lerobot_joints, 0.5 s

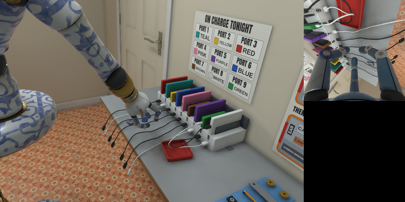R joints 64 45 44 123 -138 7 -42, 539 -149 898, 56 10 -82, -67 64 -38, 28, tips 0 -22 146, 19 11 146, -19 11 147. Torso joints 578. Base. Camera 198 -784 1367, 42 77 -47, 89 -46 4
{"j1.pos": 64.0, "j2.pos": 45.3, "j3.pos": 43.6, "j4.pos": 122.7, "j5.pos": -137.7, "j6.pos": 6.6, "j7.pos": -42.4, "grip.pos": 19, "thumb_x.pos": 0.0, "thumb_y.pos": -22.0, "thumb_z.pos": 146.3, "index_x.pos": 18.9, "index_y.pos": 10.7, "index_z.pos": 146.2, "middle_x.pos": -18.7, "middle_y.pos": 10.9, "middle_z.pos": 146.7, "t1.pos": 578.0, "forward.pos": 0.0, "left.pos": 0.0, "turn_left.pos": 0.0}

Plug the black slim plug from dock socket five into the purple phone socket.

{"j1.pos": 43.0, "j2.pos": 37.4, "j3.pos": 18.2, "j4.pos": 126.7, "j5.pos": -125.1, "j6.pos": -6.8, "j7.pos": 6.1, "grip.pos": 19, "thumb_x.pos": 0.0, "thumb_y.pos": -21.5, "thumb_z.pos": 146.2, "index_x.pos": 18.4, "index_y.pos": 10.4, "index_z.pos": 146.2, "middle_x.pos": -18.0, "middle_y.pos": 10.7, "middle_z.pos": 146.7, "t1.pos": 577.5, "forward.pos": 0.0, "left.pos": 0.0, "turn_left.pos": 0.0}
